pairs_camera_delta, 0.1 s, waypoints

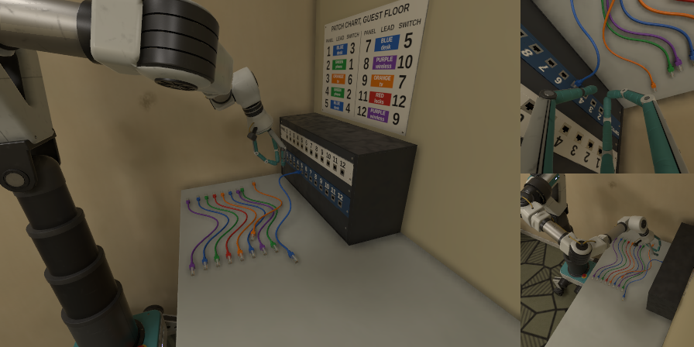R 58 -43 868, 37 70 61, -66 -27 71, 15, tips 0 -28 199, 6 3 200, -6 3 200. Base. Camera 1262, -6 -92 -40

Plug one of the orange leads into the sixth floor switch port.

position x=-31 y=-2 z=+34 rotation rx=-0.9 ry=-18.1 rz=-6.9 grip=+1 thumb thumb_x=+0 thumb_y=-1 thumb_z=+0 index index_x=-1 index_y=+0 index_z=+0 middle middle_x=+1 middle_y=+0 middle_z=+0 | base forward=+0 left=+1 turn_left=+0.0
